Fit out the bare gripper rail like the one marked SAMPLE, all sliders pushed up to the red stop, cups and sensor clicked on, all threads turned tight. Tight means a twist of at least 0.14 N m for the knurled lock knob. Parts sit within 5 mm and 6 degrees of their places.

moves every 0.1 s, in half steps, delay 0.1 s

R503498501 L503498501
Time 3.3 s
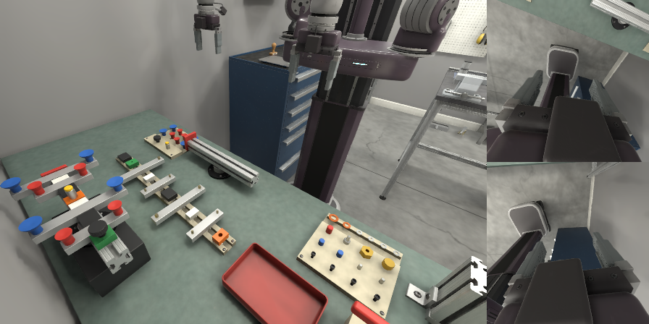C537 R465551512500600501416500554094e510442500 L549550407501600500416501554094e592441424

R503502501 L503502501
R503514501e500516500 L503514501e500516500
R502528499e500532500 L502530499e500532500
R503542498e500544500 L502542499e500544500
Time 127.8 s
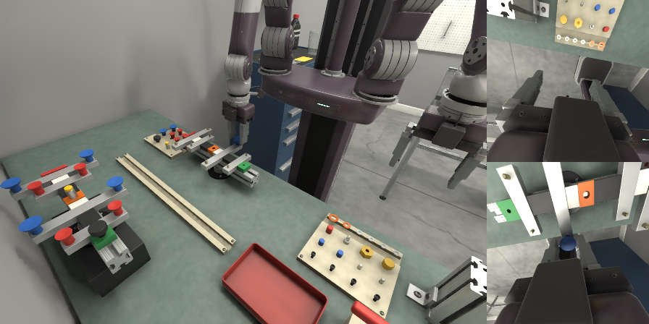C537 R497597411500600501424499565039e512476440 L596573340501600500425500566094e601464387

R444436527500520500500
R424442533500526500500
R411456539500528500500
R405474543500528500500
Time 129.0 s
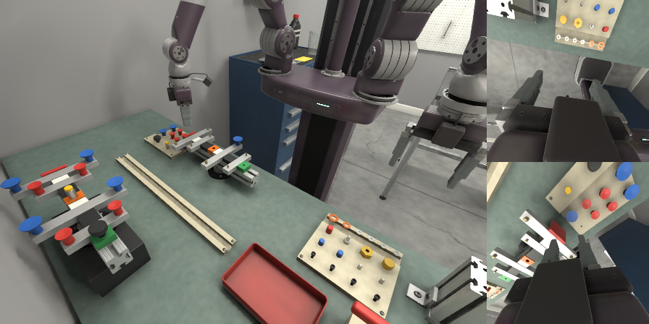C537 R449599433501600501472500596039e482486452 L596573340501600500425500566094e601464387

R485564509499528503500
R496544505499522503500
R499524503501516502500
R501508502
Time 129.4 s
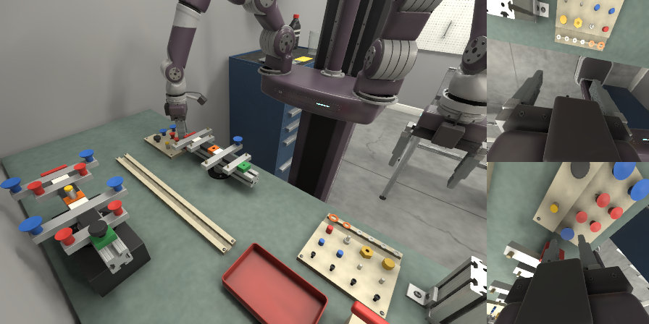C537 R446611434500600500491500600039e477494450 L596573340501600500425500566094e601464387

hold
R503500501498500501500
hold
R501498502
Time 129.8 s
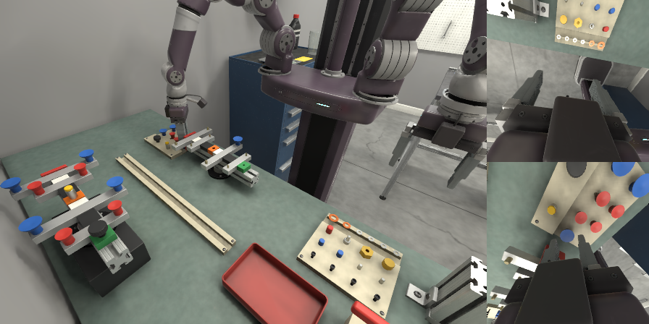C537 R446611434500600500492500600039e477494450 L596573340501600500425500566094e601464387

hold
hold
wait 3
R500512500
R502526499
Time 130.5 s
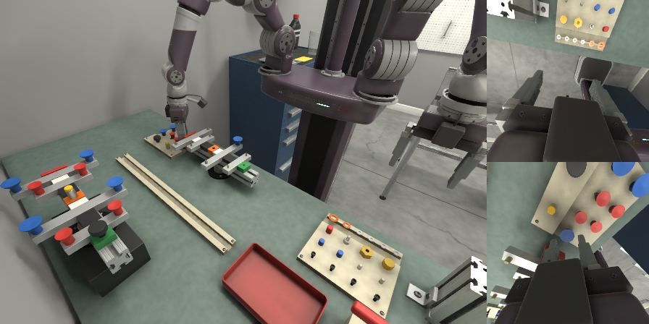C537 R446611434500600500492500600039e477494450 L596573340501600500425500566094e601464387

R502532499
R501530502
R501526502
R501520502
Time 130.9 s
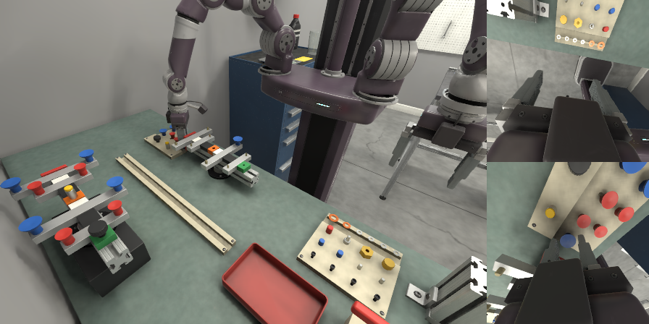C537 R446618434500600500492500600039e475500449 L596573340501600500425500566094e601464387

R501512502
R501504502
hold
hold
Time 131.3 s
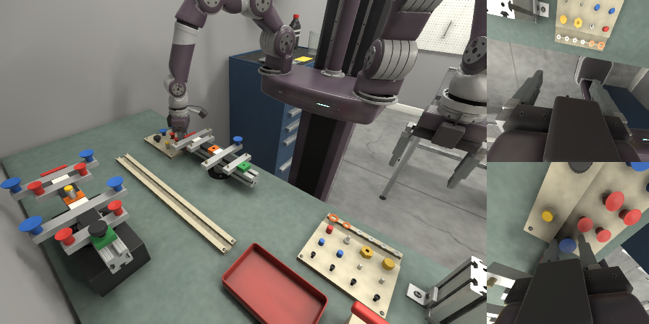C537 R446621434500600500492500600039e474501449 L596573340501600500425500566094e601464387

R500498500500500500461
hold
hold
hold
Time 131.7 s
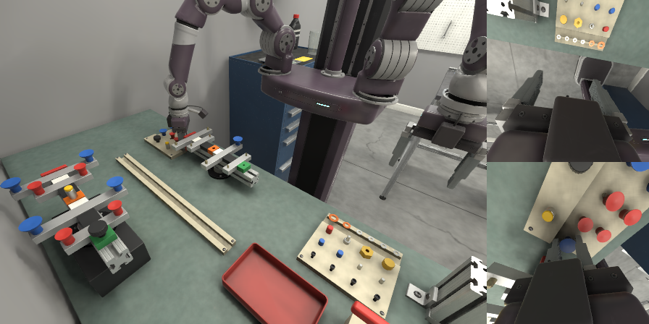C537 R446621434500600500492500600029e474501448 L596573340501600500425500566094e601464387

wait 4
R503498501
hold
hold
hold
R501484502
R501464502
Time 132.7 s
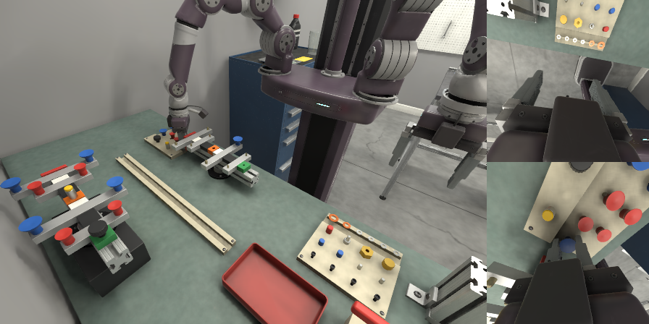C537 R446621434500600500492500600029e475500449 L596573340501600500425500566094e601464387

R503436498
R506414494
R513404483
R521404469
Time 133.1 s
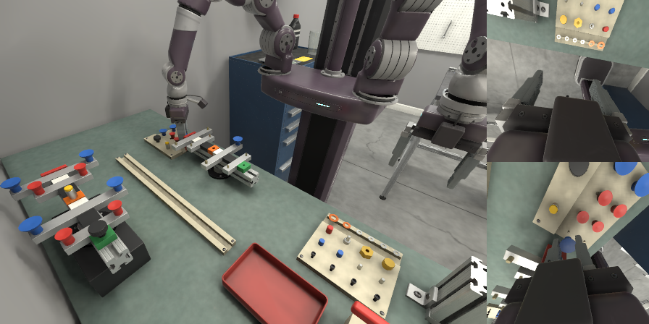C537 R446606433499600500492500600029e481488451 L596573340501600500425500566094e601464387

R530414449
R543432435
R549452422
R554470414
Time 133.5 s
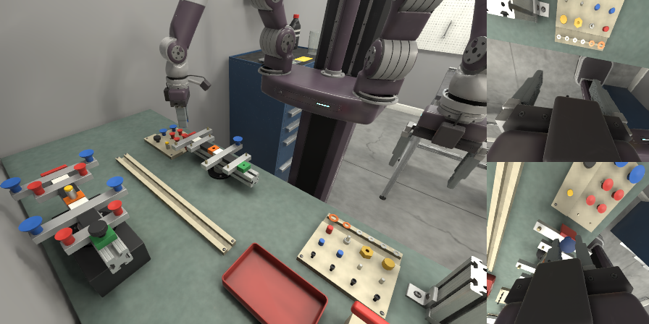C537 R453590421499600500493499600029e492480447 L596573340501600500425500566094e601464387

R553488410
R555500409
R556512411
R555518413
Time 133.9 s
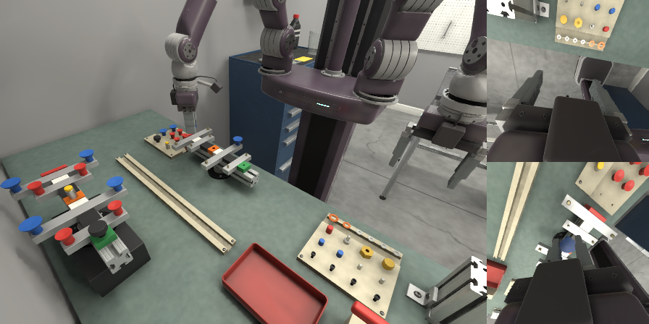C537 R464588402499600501493499600029e498482437 L596573340501600500425500566094e601464387

R548522425
R539522440
R527516459
R516510476
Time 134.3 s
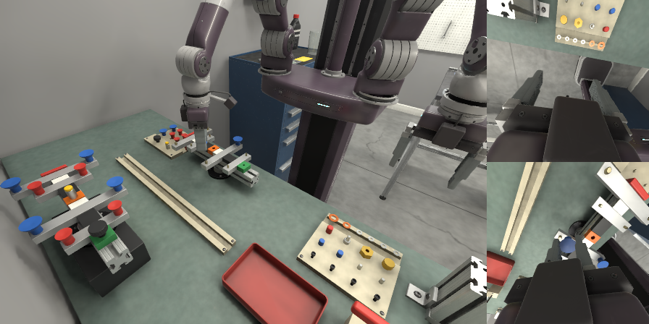C537 R473592387499600501493499600029e501487428 L596573340501600500425500566094e601464387

R507506489
R503502498
hold
hold
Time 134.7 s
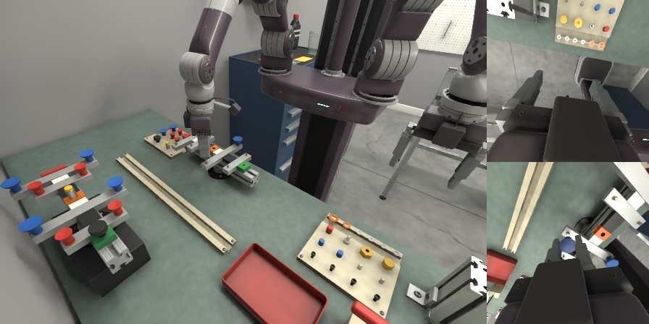C537 R474594384500600500492500600029e501488427 L596573340501600500425500566094e601464387

hold
hold
R499498503
hold
R499498503
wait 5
R499508503
R501518502
R501522502
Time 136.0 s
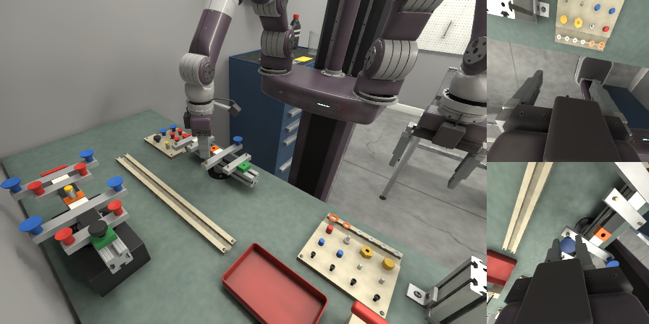C537 R474596384500600500493500600029e501490427 L596573340501600500425500566094e601464387

R501522502
R499518503497500499500
R499514503
hold
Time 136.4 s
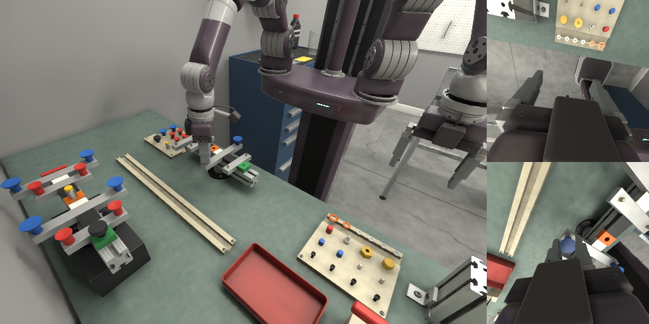C537 R474600384500600499493501600029e500492425 L596573340501600500425500566094e601464387

R501502502
hold
hold
R499504503
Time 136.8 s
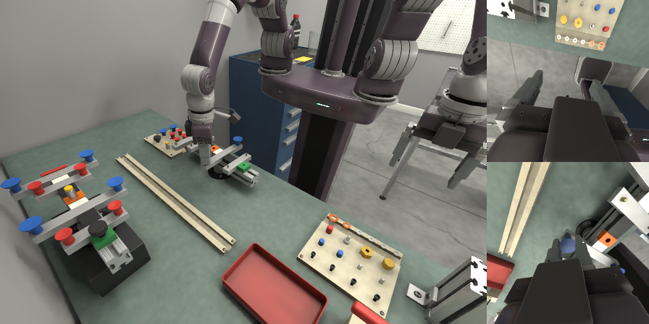C537 R474600384500600499493501600029e500492425 L596573340501600500425500566094e601464387

R499508503
R499512503
R501516502
R501520502
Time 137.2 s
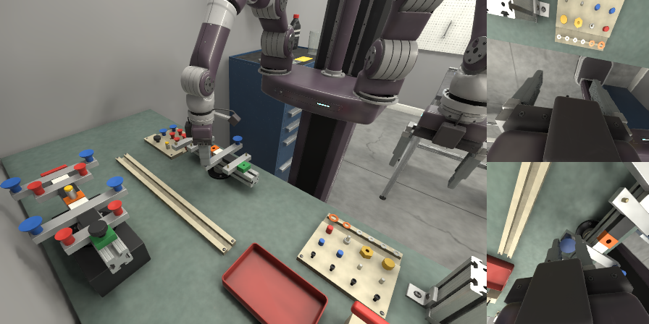C537 R474601384500600499493501600029e499493425 L596573340501600500425500566094e601464386

R501522502
hold
R500520504
R500512504
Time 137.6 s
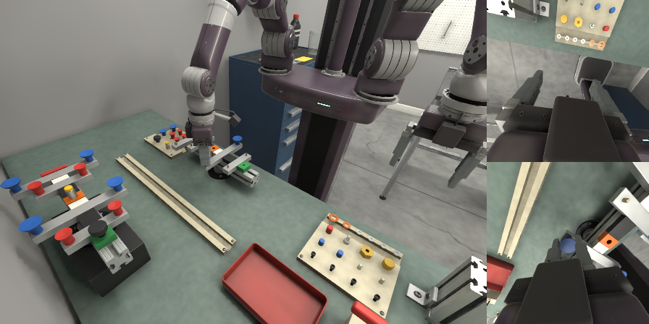C537 R474602384499600499492500600029e499494424 L596573340501600500425500566094e600464386

R500502504
R500498504
R501494502
R501494502500500500500
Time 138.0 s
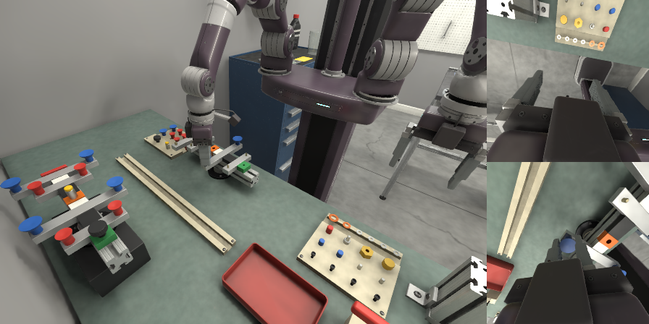C537 R474601384500600500493500600029e500493425 L596573340501600500425500566094e601464387

hold
hold
hold
R500496504500500500510
hold
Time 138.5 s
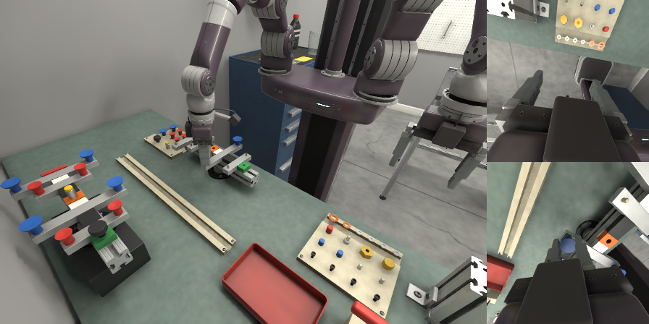C537 R474601384499600499492501600029e500493425 L596573340501600500425500566094e601464387

hold
R501498502
R501492502
R499478503
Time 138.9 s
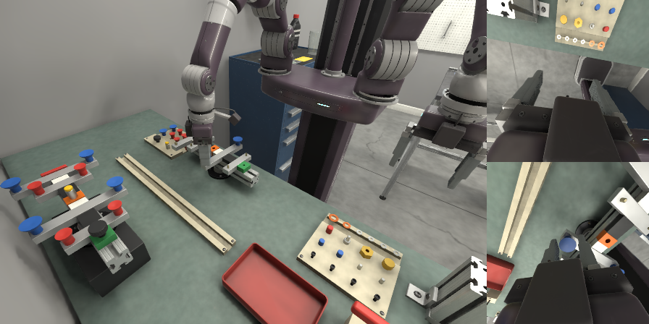C537 R474600384499600499492501600039e500492425 L596573340501600500425500566094e601464387

R492466519500498500500
R480460545500496500500
R468464571502494499495
R457474588502492499500
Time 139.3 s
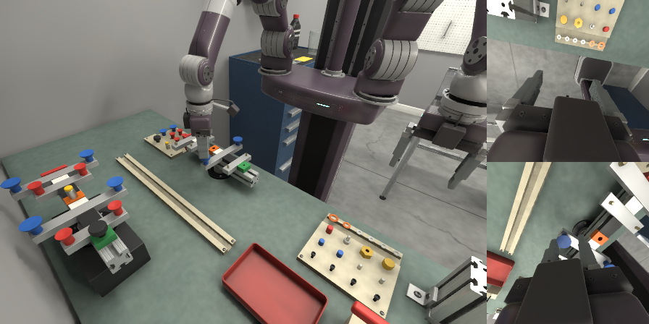C537 R471594390499600499490501600039e499485432 L596573340501600500425500566094e601464387

R452488596502490499500
R450500600500490500500
R450510600501490502500
R452518599501490502500
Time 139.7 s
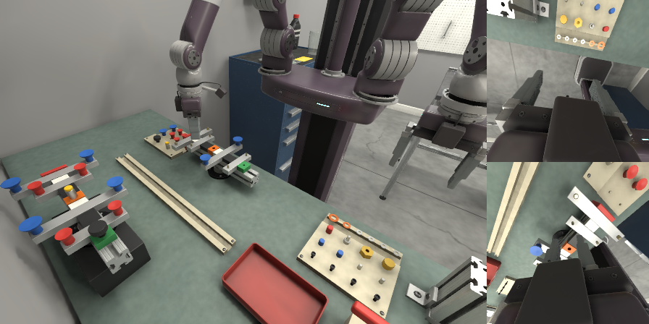C537 R462592410500600499484501599034e493481443 L596573340501600500425500566094e601464387

R453528600503490501500
R452534599503490501500
R454540595503490501500
R455546592501490502500
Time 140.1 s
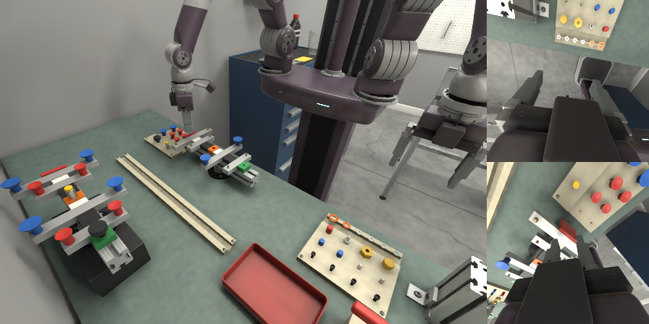C537 R452598430500600500476500597034e485484452 L596573340501600500425500566094e601464387

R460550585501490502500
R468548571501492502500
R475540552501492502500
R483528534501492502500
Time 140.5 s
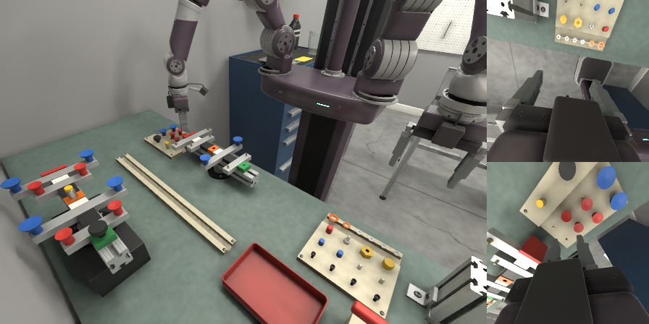C537 R444608446500600500470501595034e476491459 L596573340501600500425500566094e601464387

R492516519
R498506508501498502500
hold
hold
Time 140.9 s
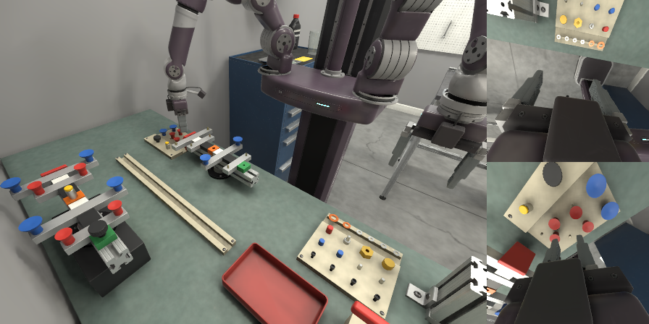C537 R442611450500600500467500594034e475493460 L596573340501600500425500566094e601464387

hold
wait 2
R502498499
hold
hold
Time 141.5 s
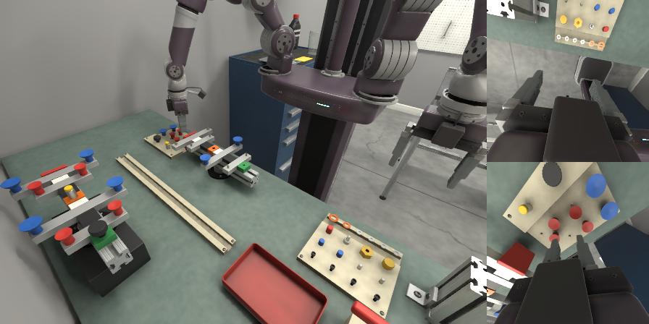C537 R442611449500600500467500594034e475493460 L596573340501600500425500566094e601464387

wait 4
R504490495
R507484489
R512490477
R516500467
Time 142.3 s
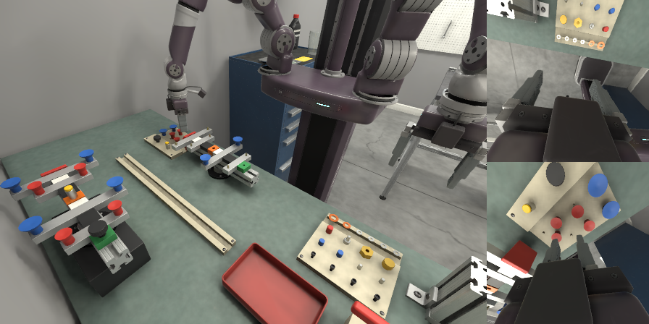C537 R443610447500600500467500594034e476491458 L596573340501600500425500566094e601464387

R514508473
R509508483
R503504493
R502502499500500500500
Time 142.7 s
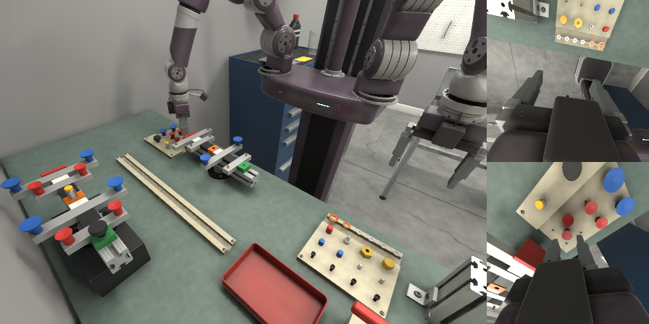C537 R445611442500600500467499594034e477493455 L596573340501600500425500566094e601464387

hold
R501498502
hold
hold
R501512502
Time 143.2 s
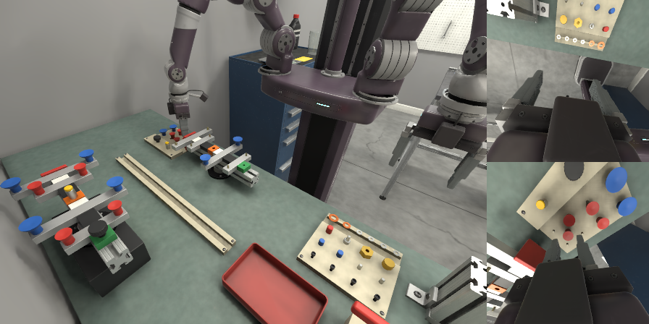C537 R445611442500600501467499594034e477493455 L596573340501600500425500566094e601464387

R501524502
R501530502
R501530502
R501526502
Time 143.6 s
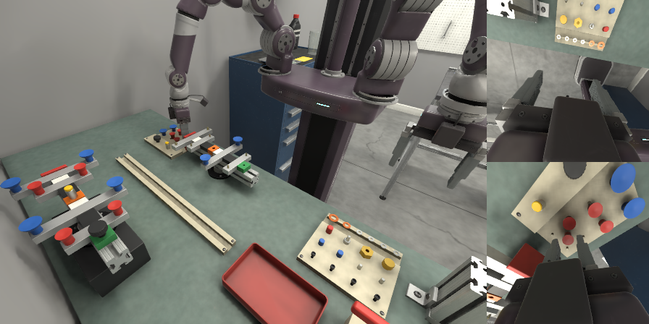C537 R445618442500600501467499594034e474498454 L596573340501600500425500566094e601464387

R503520501
R503510501
R501504502
hold
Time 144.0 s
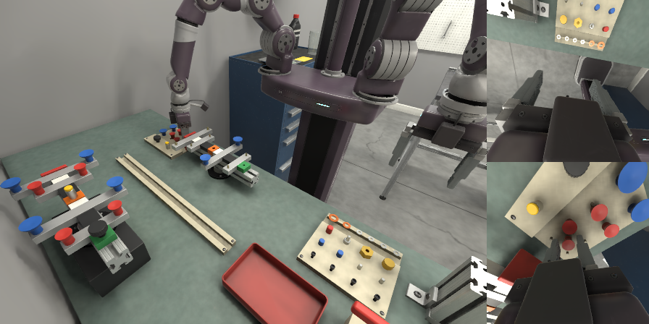C537 R445621442500600501467499594034e473500454 L596573340501600500425500566094e601464387

R501500502
R501500502500500500466
hold
hold
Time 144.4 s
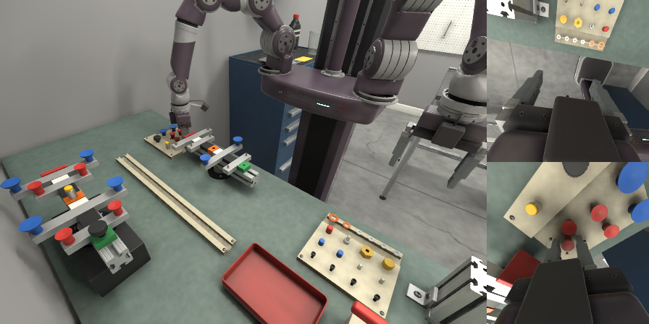C537 R445621442500600501467499594022e473500454 L596573340501600500425500566094e601464387

hold
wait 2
R502482499
R502464499
R510438497
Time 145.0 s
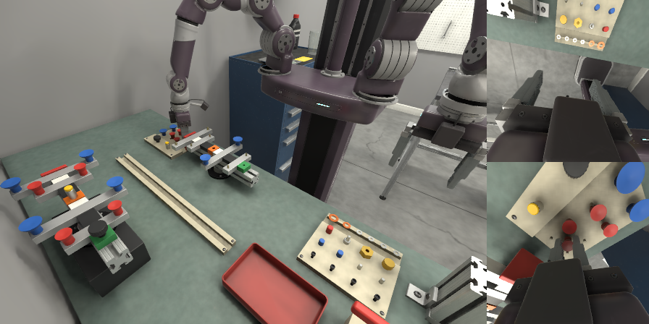C537 R445617442500600501467499594021e474497454 L596573340501600500425500566094e601464387

R520422490
R537418476
R555426460
R570440449
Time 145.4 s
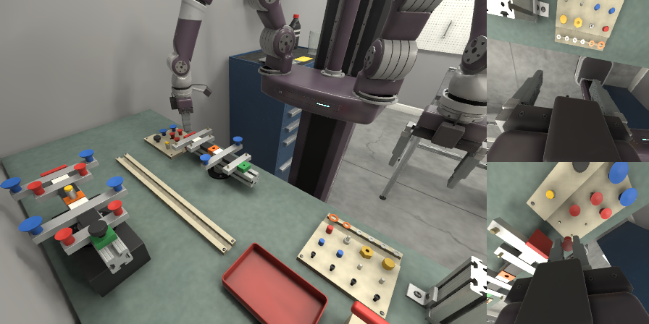C537 R452601437499600501467499594021e485484454 L596573340501600500425500566094e601464387

R577454442
R582464439
R584472438
R587480439
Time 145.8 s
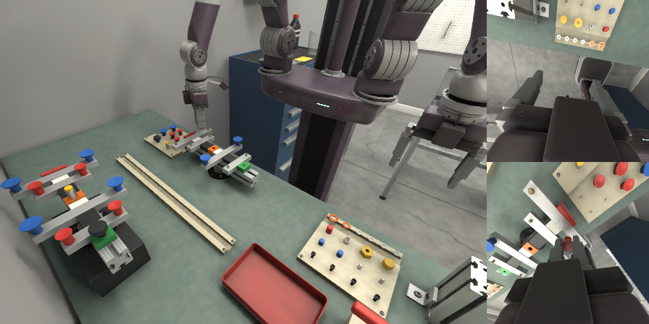C537 R468593424499600501467499594021e497477448 L596573340501600500425500566094e600464387

R588486436
R588490436
R588494436
R588500436
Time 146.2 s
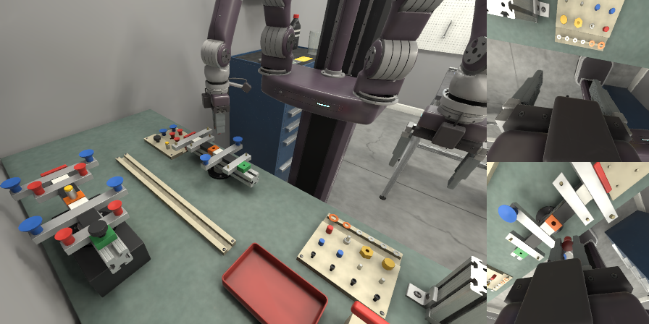C537 R486591410499600501467499594021e508475441 L596573340501600500425500566094e600464387

R585504440
R575506446
R564508455
R546508468
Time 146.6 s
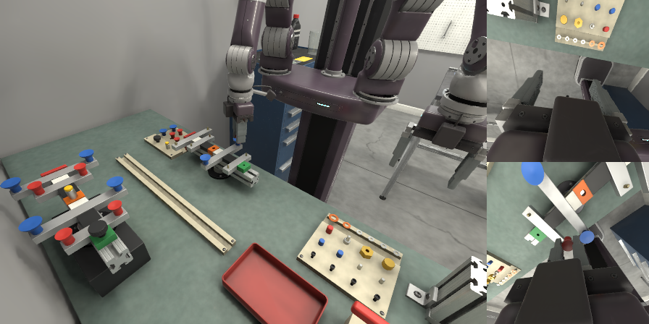C537 R502593398499600501467499594021e516478434 L596573340501600500425500566094e601464387

R526506482
R512504493
R504500500
hold
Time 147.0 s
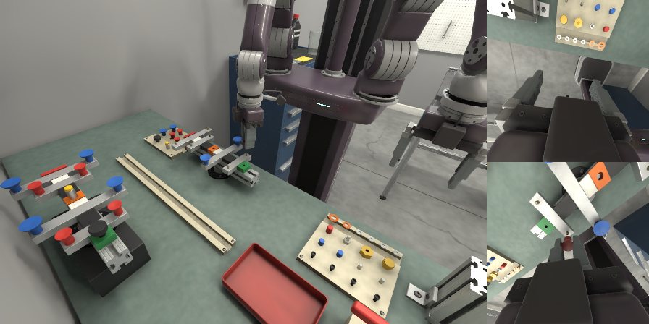C537 R506594395500600501467499594021e518479432 L596573340501600500425500566094e601464386

hold
hold
hold
R499498503
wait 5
R499508503498500501500
R497518502
R497522502
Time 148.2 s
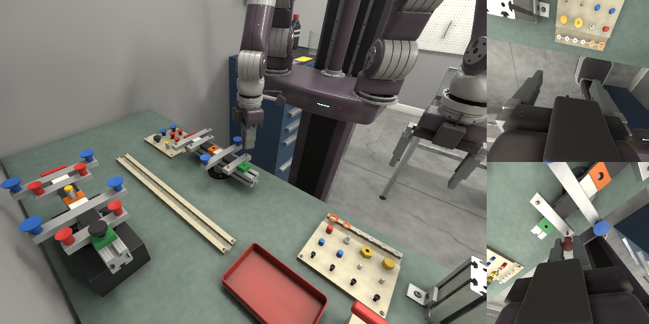C537 R505595395499600500467500594021e518480431 L596573340501600500425500566094e601464386

R499522503
R501518502
R501514502
hold
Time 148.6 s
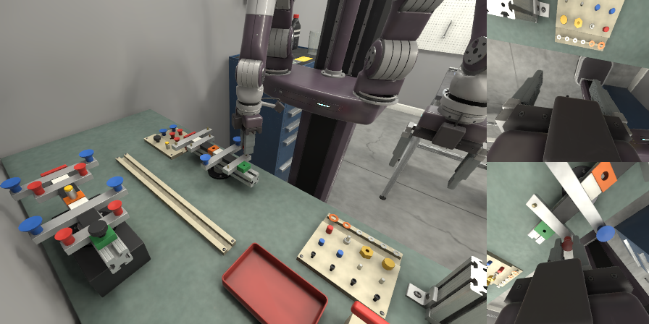C537 R505599395499600500467500594021e517483429 L596573340501600500425500566094e601464387

R499502503
hold
hold
R499502503
R499508503
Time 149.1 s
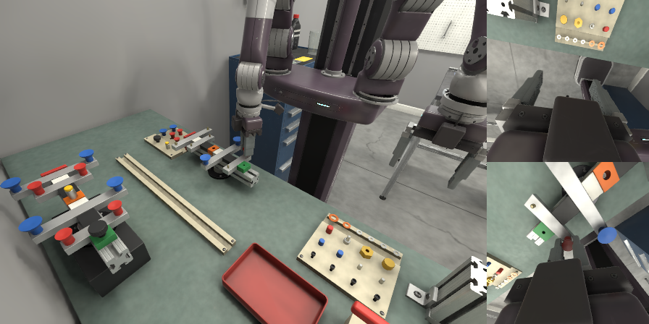C537 R505600395499600500467500594021e517483429 L596573340501600500425500566094e601464387

R501512502
R501516502
R499520503500498500500
R499524503
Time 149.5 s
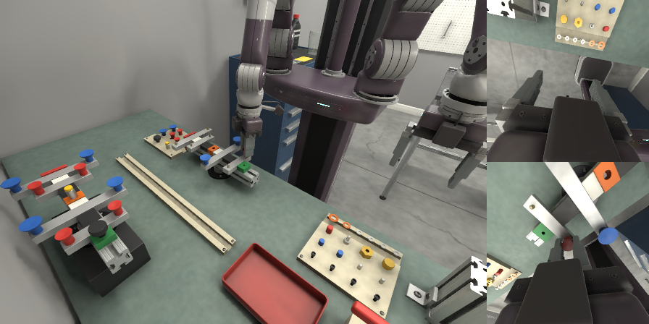C537 R505601395499600499467500594021e517484428 L596573340501600500425500566094e600464386

hold
hold
R499514503
R499504503
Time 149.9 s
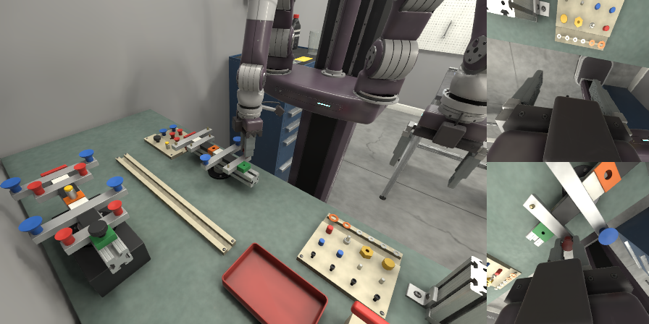C537 R505601395498600499467500594021e517484428 L596573340500600500425500566094e601464386

R499500503
R499496503
R499494503
hold
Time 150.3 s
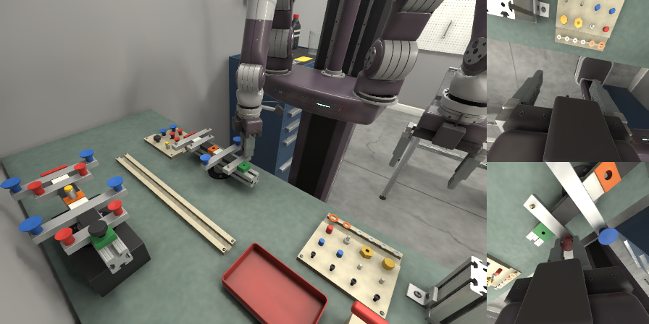C537 R505601395499600500466500594021e517483429 L596573340501600500425500566094e601464387

hold
R501496502498500501510
hold
R499496503
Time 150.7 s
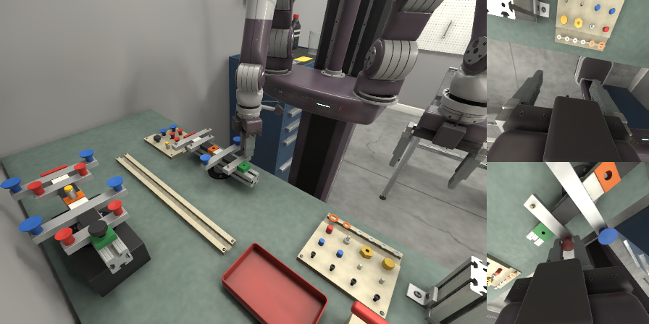C537 R505601395499600500466500594031e517483429 L596573340501600500425500566094e601464387

R498486504
R494472506
R475464520
R452462536500500500504
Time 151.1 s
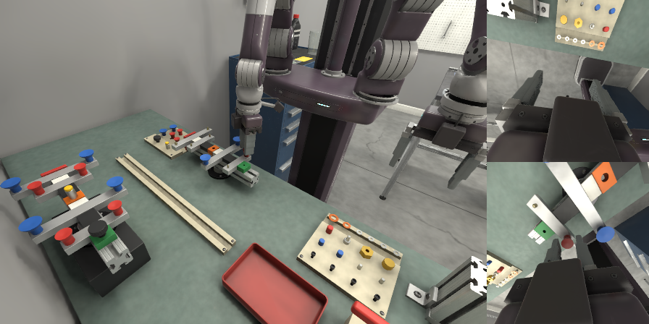C537 R505598395499600500466500594031e517481431 L596573340501600500425500566094e601464386

R432466550
R418474558
R410484563
R407494563
